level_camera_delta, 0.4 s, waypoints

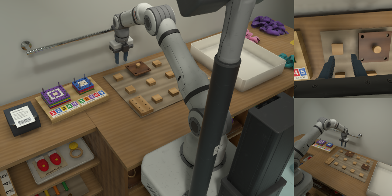R -113 872 1341, -5 100 7, 82 1 57, 38. Base. Camera 994, 1 64 77, 100 -2 0

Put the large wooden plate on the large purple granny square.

R577514551502503500500 B500500500
